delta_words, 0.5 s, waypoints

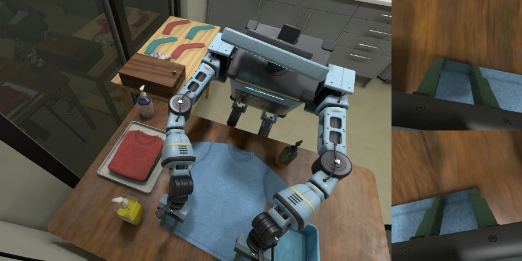R -77 853 133, -24 85 -47, -89 -1 45, 41. L 198 847 -2, -24 84 -48, -89 0 45, 41. Base. Camera 871, 3 82 57, 100 -4 0

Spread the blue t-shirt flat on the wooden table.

R down 3 tipaway 0 open 1 L down 2 B500500500
